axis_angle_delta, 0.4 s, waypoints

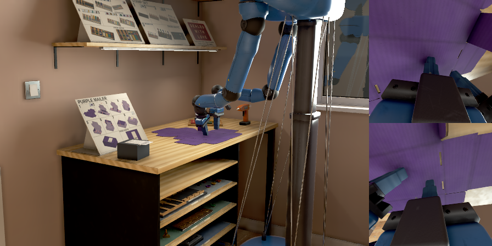R 479 -129 45, 1 0 -100, 7 -100 0, 0. L 509 -54 15, 4 -43 -90, 5 -90 43, 0. Base. Camera -870 2057 493, 58 -80 -16, -81 -59 1

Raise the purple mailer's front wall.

right position: -10.2 2.7 -0.5; rotation: 0.04 1.00 -0.05 0.4; gripper: 0.1
left position: -0.3 0.0 -1.2; rotation: 0.49 0.87 -0.09 0.8
